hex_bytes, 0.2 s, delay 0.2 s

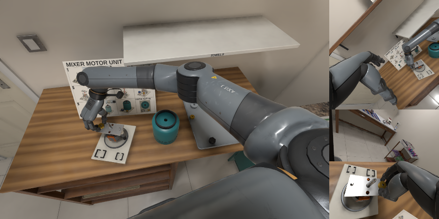R -280 563 334, 1 100 0, -61 1 -80, 17, tips 17 30 122, 25 65 124, 6 62 123, -13 40 63. L -423 104 136, -1 100 0, -1 0 -100, 96, tips 17 13 122, 29 -106 123, 6 -107 125, -18 -107 121. Base. Head -20 54. Camera 1590, 0 80 59, 100 0 0

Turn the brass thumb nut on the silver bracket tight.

8058027EB8007F58F4C4D7FC7D78098018288028008228028008008008047FF7FF800800800000800800800800800800800800800800800800800800800800800
